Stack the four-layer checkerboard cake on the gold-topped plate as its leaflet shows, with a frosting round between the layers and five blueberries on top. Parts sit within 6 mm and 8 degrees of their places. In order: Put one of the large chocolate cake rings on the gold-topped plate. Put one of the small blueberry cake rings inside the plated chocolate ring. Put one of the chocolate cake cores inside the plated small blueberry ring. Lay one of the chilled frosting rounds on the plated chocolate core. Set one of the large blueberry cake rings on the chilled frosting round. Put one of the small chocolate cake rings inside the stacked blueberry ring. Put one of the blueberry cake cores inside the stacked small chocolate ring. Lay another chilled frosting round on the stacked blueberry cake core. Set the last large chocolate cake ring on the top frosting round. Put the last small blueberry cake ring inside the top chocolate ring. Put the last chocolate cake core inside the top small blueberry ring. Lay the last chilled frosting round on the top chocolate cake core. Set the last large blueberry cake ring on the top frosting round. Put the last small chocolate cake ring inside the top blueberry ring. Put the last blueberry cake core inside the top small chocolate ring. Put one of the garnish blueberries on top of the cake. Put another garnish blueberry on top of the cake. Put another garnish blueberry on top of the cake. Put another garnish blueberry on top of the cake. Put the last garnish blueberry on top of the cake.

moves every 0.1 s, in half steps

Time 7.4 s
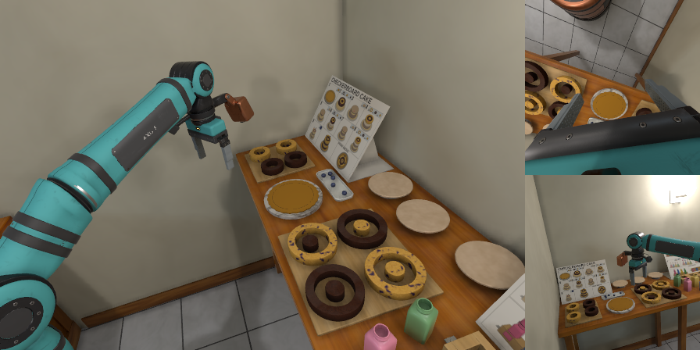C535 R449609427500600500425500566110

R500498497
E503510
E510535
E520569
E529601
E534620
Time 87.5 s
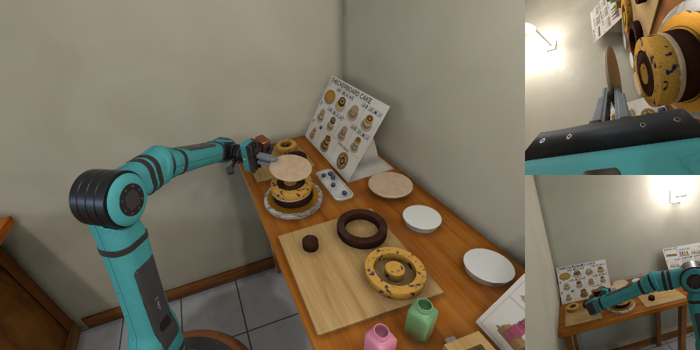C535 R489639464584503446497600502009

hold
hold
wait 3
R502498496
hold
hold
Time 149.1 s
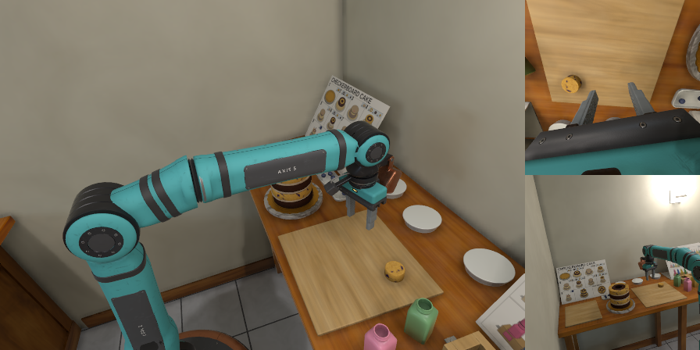C535 R541648394499600500446499584054

R564554396
R558554404
R552552417
R540542437
R525530457
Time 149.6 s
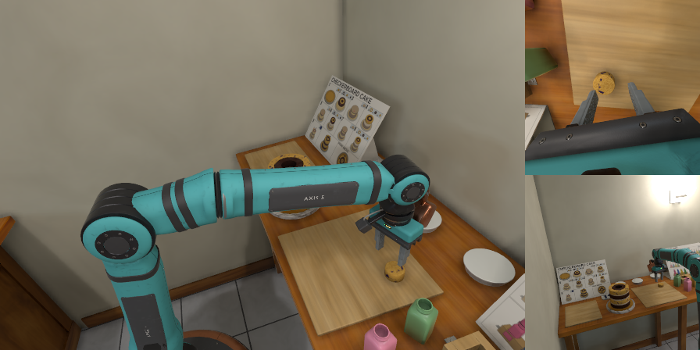C535 R555661372499600500446499584054

R511516479
hold
R498500499500500500500
R498498499
hold
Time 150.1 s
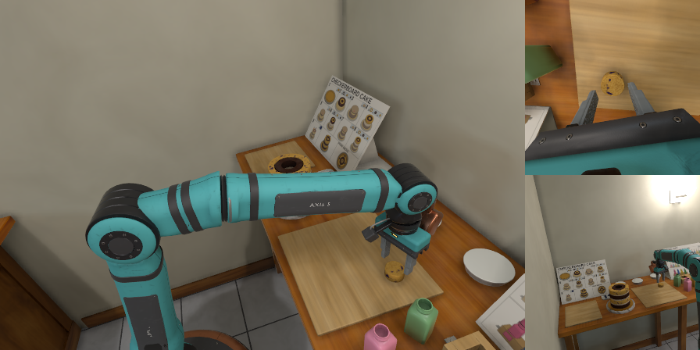C535 R557663369499600500446500584054

R498500499
R496510500501500498500
R496524500
R496530500
R497528501
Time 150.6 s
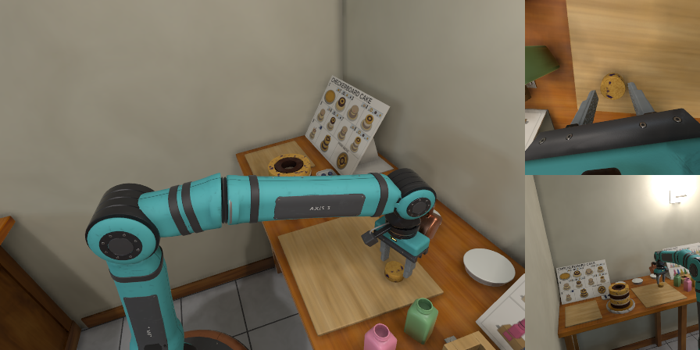C535 R557667369500600500446500584054

R497516501
R497506501
hold
R498498499500500500489
hold
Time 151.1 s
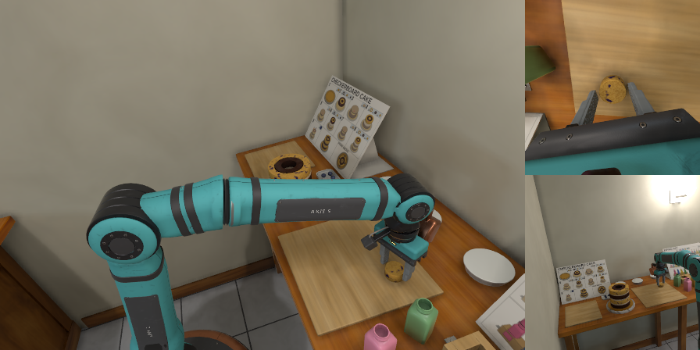C535 R557669369500600500446500584053

hold
R497498501
hold
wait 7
R496498500
hold
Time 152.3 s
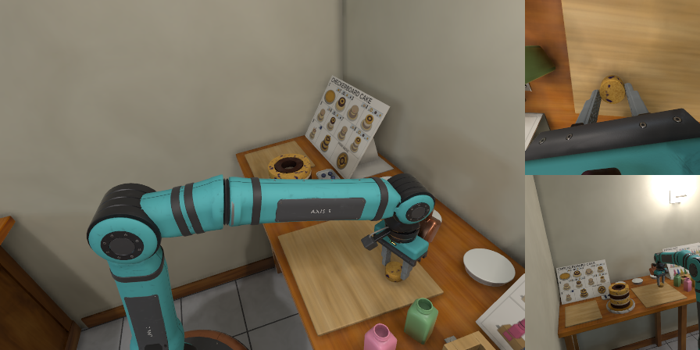C535 R556670369500600500446500584044

hold
R493480507
R489460517
R474434538
R459422557
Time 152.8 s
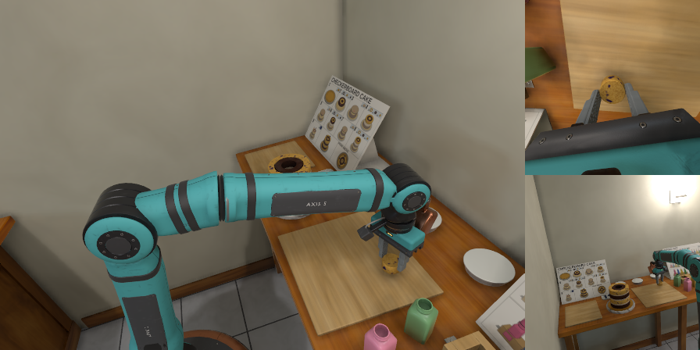C535 R554663373500600500446500584044

R446416577
R441420586
R440426592
R437432595
R436436597500500500500
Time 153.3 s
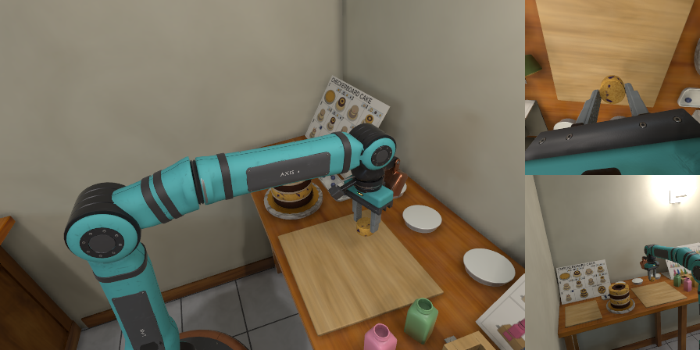C535 R542647392500600500446500584044

R432442599
R431444601
R430450603
R430454603
R430458603
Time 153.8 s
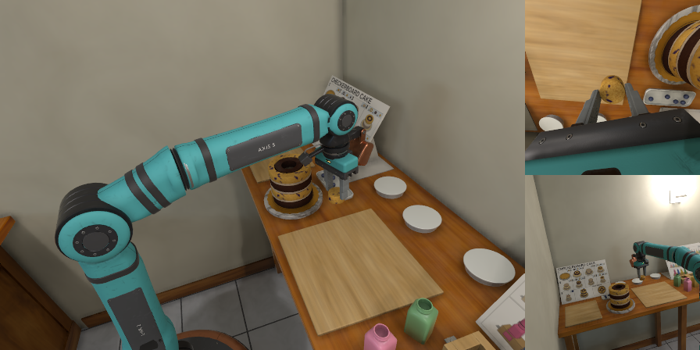C535 R528636414500600499446501584044

R429460604
R428464606
R427470608
R429474609
R429480609
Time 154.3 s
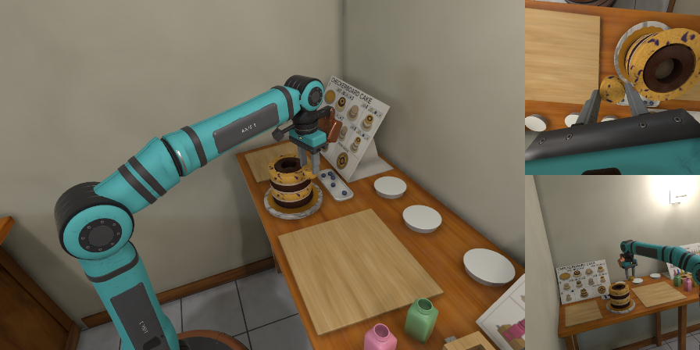C535 R513629437501600499446501584044

R428488606
R432496599
R440504587
R454510568
R468512546
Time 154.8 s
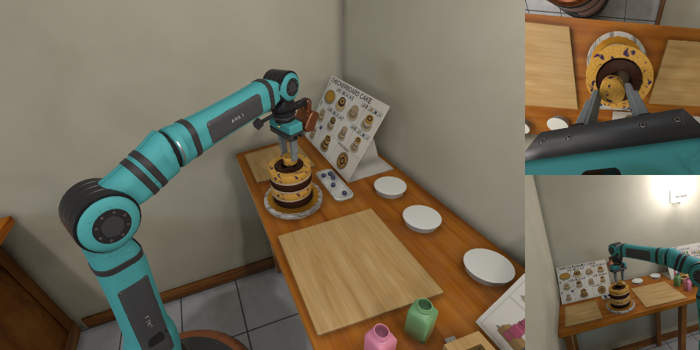C535 R500630456500600499446501584044

hold
R492502509
hold
hold
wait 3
R499498497
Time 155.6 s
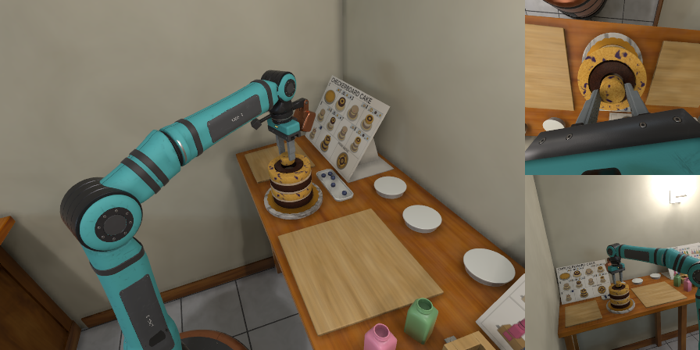C535 R499631458500600500446500584044

R500498496
hold
hold
hold
R499508502
R501518503
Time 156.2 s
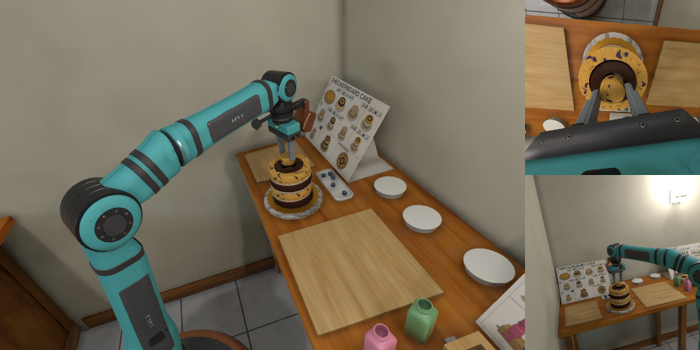C535 R499631458500600500446500584044

R501528503
R501530503
R500528500501500498500
R498522499
R498512499
